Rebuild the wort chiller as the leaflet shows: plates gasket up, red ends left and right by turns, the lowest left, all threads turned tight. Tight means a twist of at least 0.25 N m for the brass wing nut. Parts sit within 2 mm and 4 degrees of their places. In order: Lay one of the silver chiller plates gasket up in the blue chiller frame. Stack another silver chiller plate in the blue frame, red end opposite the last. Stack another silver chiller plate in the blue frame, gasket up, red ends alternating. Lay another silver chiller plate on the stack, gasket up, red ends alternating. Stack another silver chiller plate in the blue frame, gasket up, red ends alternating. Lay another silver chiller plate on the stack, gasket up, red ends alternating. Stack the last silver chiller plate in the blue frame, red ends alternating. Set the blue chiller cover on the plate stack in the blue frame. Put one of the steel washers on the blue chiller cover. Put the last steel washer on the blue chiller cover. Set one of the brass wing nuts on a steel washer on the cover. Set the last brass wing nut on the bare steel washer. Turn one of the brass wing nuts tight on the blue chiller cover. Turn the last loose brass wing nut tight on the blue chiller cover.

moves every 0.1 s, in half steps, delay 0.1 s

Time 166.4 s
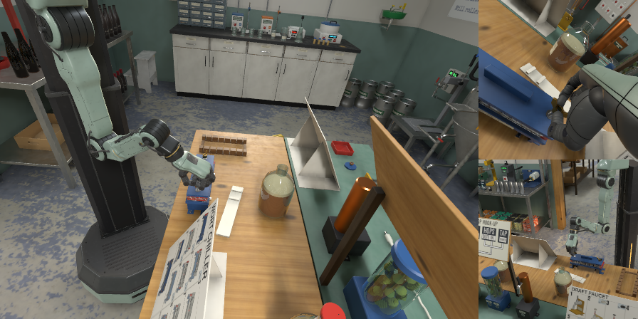C538 R475662410502600500600498498004t523539628i525570631m508554575r486552567e381648444

R498512501498500497500
R500512500498500497500
R500514500
R500514500
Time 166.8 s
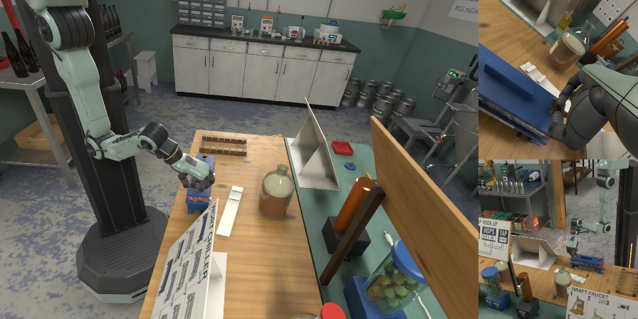C538 R475665410504600498600496498004t523539628i525570631m508554575r486552567e378648446

R500510500
R500506500t501505499i501493497
Rt500502499i500498499
Rt499500500i500501500
Rt500499500
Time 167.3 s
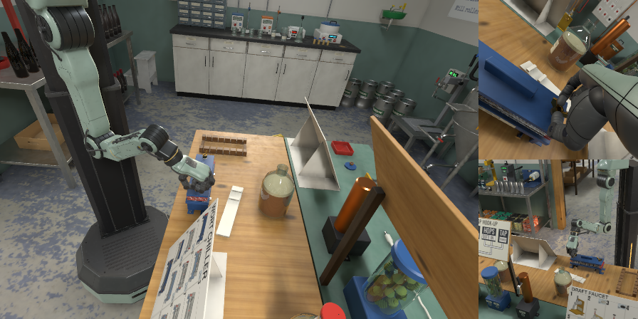C538 R475667410505600498600495498004t523539628i525571630m508554575r486552567e377648447

R500504500t500499500i500501500
Rt500498500i500501500
Rt500496500i500503500
Rt500494501i499508500m500499504r500498503
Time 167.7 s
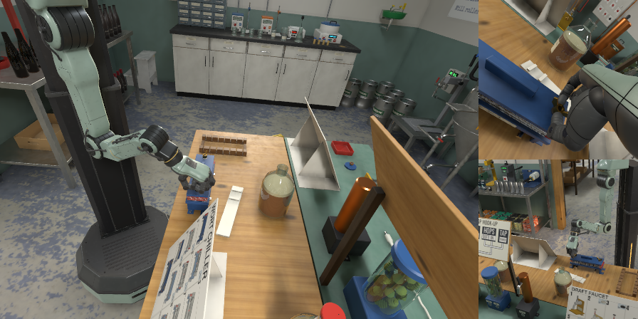C538 R475667410504600498600496498007t522537628i525573630m508554575r486552567e376648447

Rt500496501i499506500m500498508r500497507
Rt500499501i499503500m500499510r500497508
Rt500502500i499500500m500500507r500498507
Rm500500506r500499505
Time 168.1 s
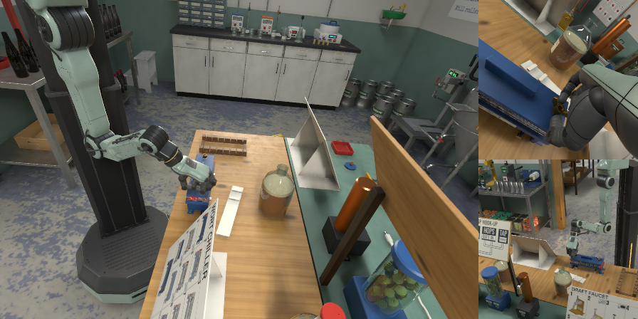C538 R475667410504600498600496498014t522532629i524579630m508552584r487549575e376648447

Rt500501500m500500503r500500504
Rm500501504
Rm500501504
hold
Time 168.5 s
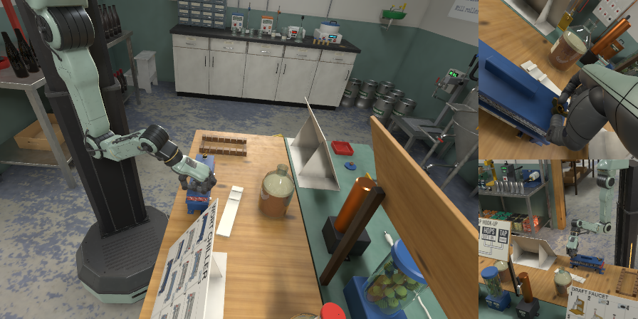C538 R475667410504600498600496498013t522534629i523579630m508552588r487548579e376648447

R500496500m500500503
R500488500t500499500i500501500
R502476499m499500500
R501468497501504502500t500499500i499500500m500500498
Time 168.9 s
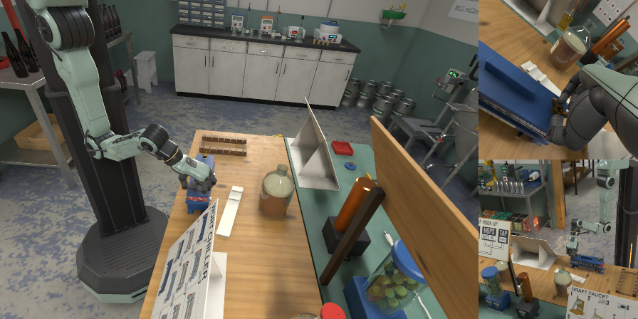C538 R475666410504600498600496498013t522534629i523579631m508553592r487548580e377648447

R506466494501512502500t500501500i500499500
R510466489502520503500t500501500
R510468486502524503500
R510474486502526503500
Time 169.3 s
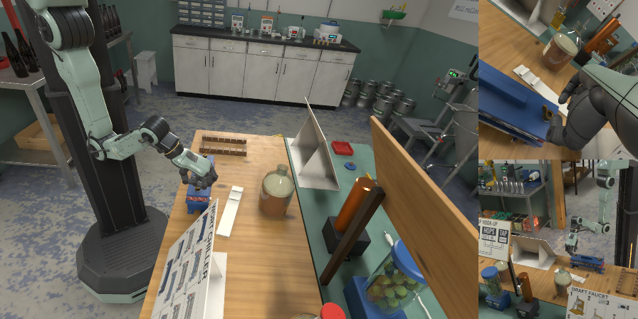C538 R476659408503600498599497489013t522534629i523579631m508553590r487548580e381648444

R507482489502522503500
R503490493502514503500
R502494496501506502500
hold
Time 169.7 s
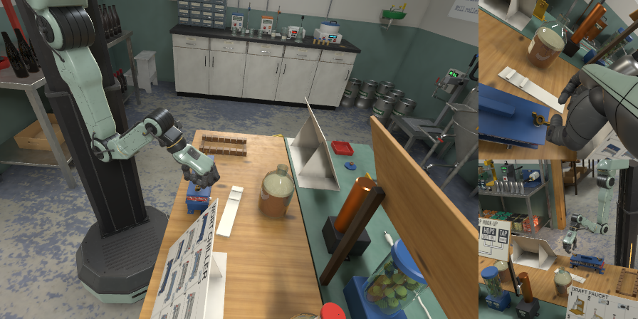C538 R478654406500600500596500473013t522534629i523579631m508553590r487548580e386647442

hold
hold
Rt505502501i500504502m500500501
Rt530516503i498524509m499503520r500499508
Rt551537494i501561505m497533553r498510540
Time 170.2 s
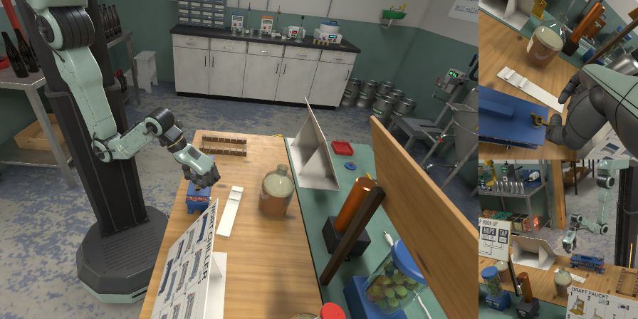C538 R478654406500600500596500473013t526535630i523582632m508553591r487548580e386647442

Rt551557478i505574492m497594551r494560563
Rt525565463i509557481m499617514r491612535
Rt497555464i510527484m501593476r493611492
Rt484534477i507511490
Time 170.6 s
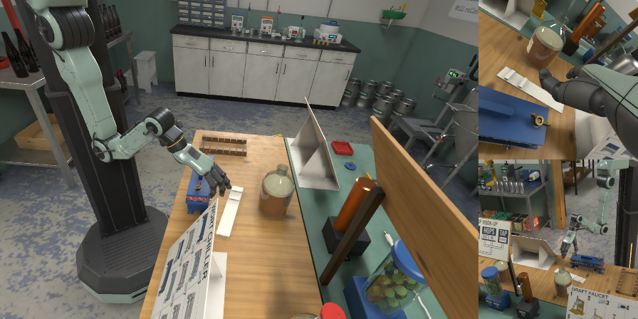C538 R478654406500600500596500473040t585601604i529661626m505659642r479634642e386647442

Rt488513492i502500500m500511490
Rt495493506i493474520m499476517r501495505
Rt494474515i489436533m499418525r503441526
Rt483457514i492407524m501383486r507391503
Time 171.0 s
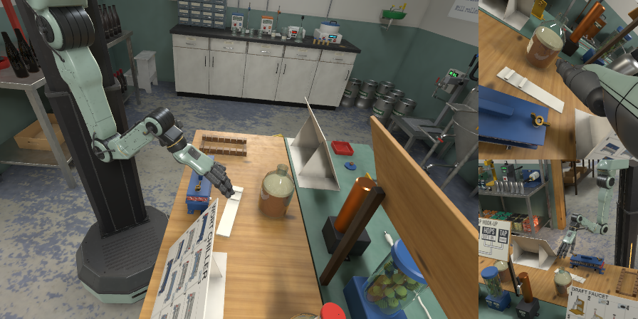C538 R478654406500600500596500473010t568613598i526638643m505647646r478653634e386647442

Rt468448503i498419506m503406450r508395455
Rt467456497i501455496m500457449r506442442
Rt477472496m500493475
Rt490490495i500497499m501499490r501498490
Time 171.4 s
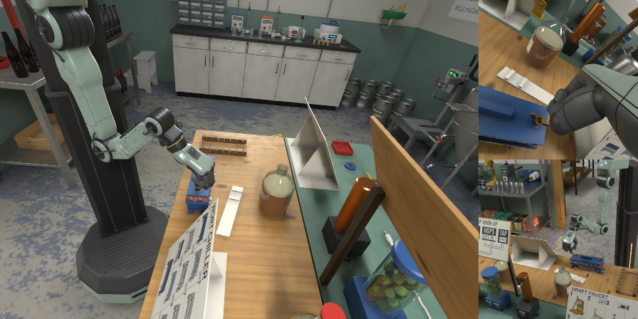C538 R478654406500600500596500473000t537560603i523561650m507553597r486549590e386647442

Rt496498496i500496499m501499494r500500493
R500506500t498499498r500500494
R497514499t498499498i500499500
R497520499t498499498
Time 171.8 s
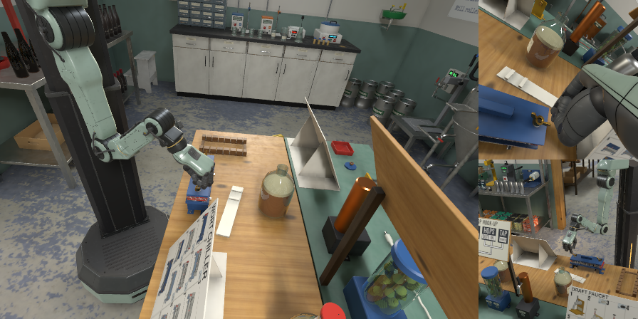C538 R478656406500600500596500473000t528553598i523559649m508552589r487548580e385648442

R500522500
R500520500i500499500
R500516500
R492510498
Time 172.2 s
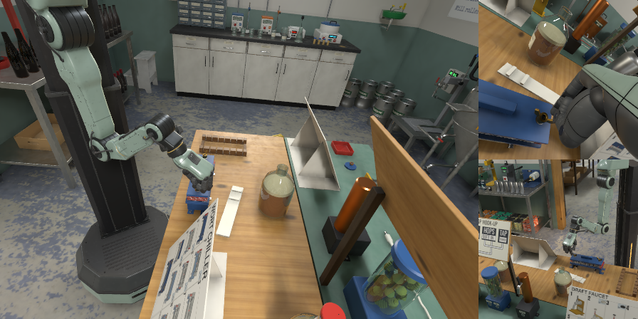C538 R478660406500600500596500473000t527553597i523558649m508552589r487548580e383648443

R477504493
R467500497
R465500508i500499500
R471502521i500498499
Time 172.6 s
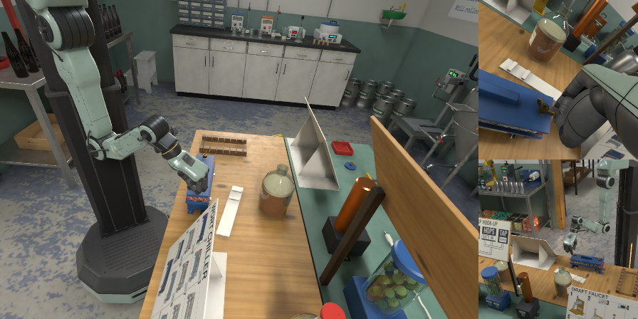C538 R473660405500600500596500473000t527553597i523561650m508552589r487548580e380648445

R480500532i501496499
R493500535i501497499
R508500535i500498499
R522500531
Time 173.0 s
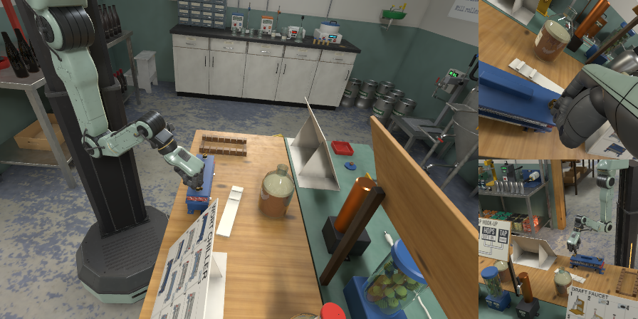C538 R469661411500600500596500473000t527553597i523557649m508552589r487548580e374648448

R530500521
R536502508
R538502493
R532500480
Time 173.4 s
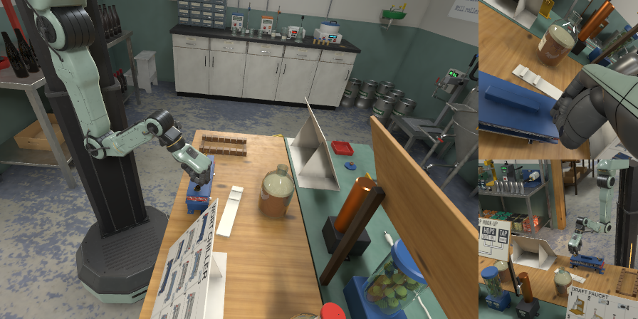C538 R477661415500600500596500473000t527552597i524554648m508552589r487548580e379648446

R520500468
R506500464
R492500465
R481500469i499503501
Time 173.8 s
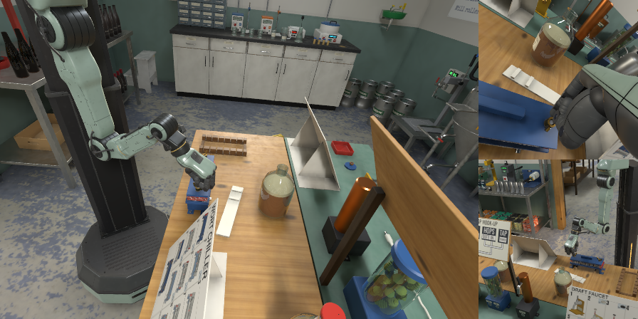C538 R479661409500600500596500473000t527552597i524555648m508552589r487548580e383648444

R469500477i499503501
R463500490i499504501
R462500507
R469500522
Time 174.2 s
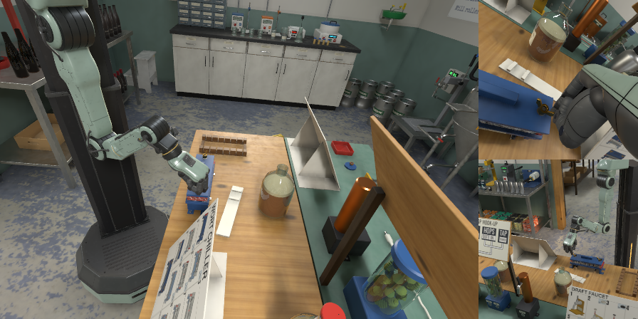C538 R473661405500600500596500473000t527552597i523559649m508552589r487548580e380648445

R479502530
R491502534
R504500537
R520500532
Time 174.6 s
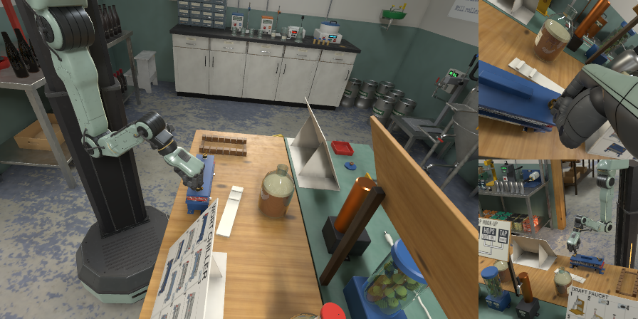C538 R470661412500600500596500473000t527552597i523558649m508552589r487548580e373648448

R531500523
R537500510
R536500494i499504501
R531502481
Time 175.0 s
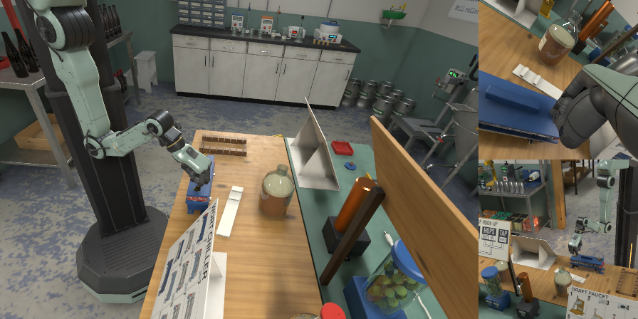C538 R477661415500600500596500473000t527552597i523556648m508552589r487548580e379648446

R521500470
R508500464i499505501
R496500463i499506501
R483500468
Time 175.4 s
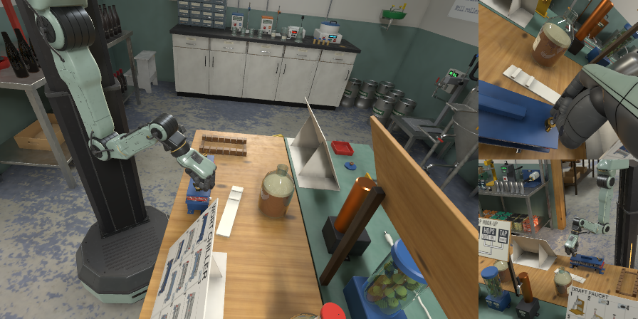C538 R479661409500600500596500473000t527552597i523556649m508552589r487548580e382648444

R469500477i499506502
R464500492
R463500504i500503500
R468500517
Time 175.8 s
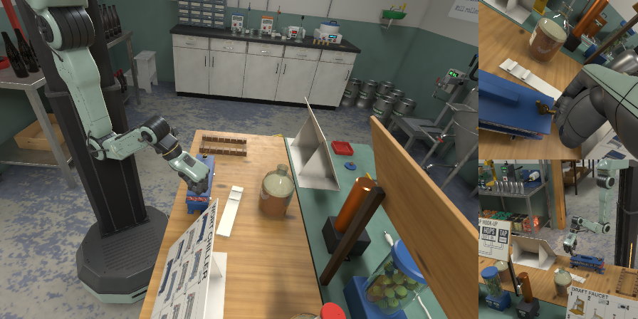C538 R473661405500600500596500473000t527553597i522564651m508552589r487548580e380648445

R477502528i501495498
R492500536
R505500539i501493498
R520500539i501494499
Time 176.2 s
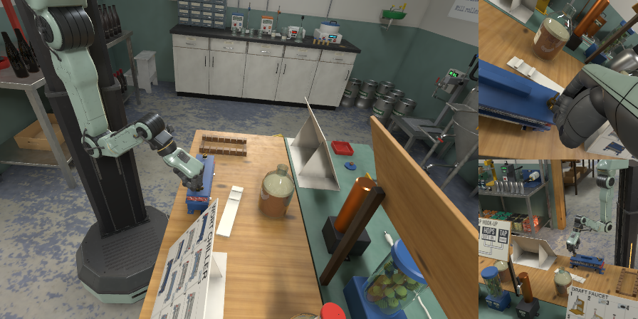C538 R469661411500600500596500472000t527553597i523560649m508552589r487548580e373648448

R531500528
R536502513
R537502496i500501500
R533500482
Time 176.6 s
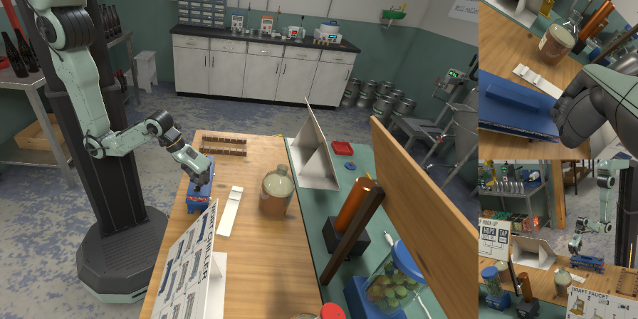C538 R475661415500600500596500473000t527553597i524555648m508552589r487548580e376648447

R524500471i499502501
R511500465i499505502
R497500464
R483500468
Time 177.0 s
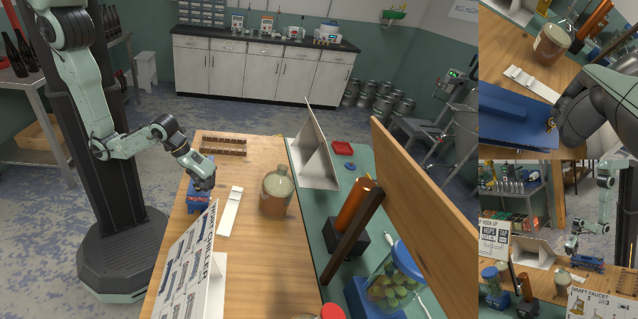C538 R479662408500600500596500473000t527553597i523557649m508552589r487548580e382648444

R471500476
R468500487i500499500
R470500497i500499500
R473502505
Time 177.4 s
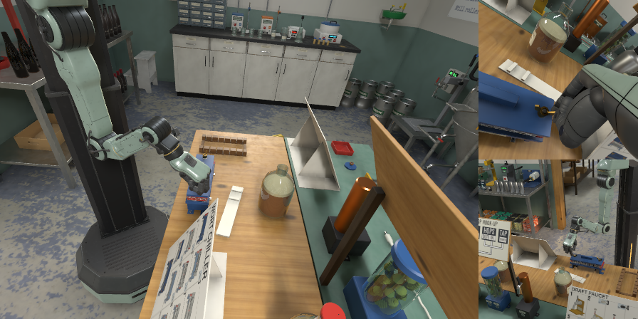C538 R475661405500600500596500473000t527553597i522563650m508552589r487548580e380648445

R475502509i501495499
R478502507i501490497
Ri502488496
R490504504i502486496
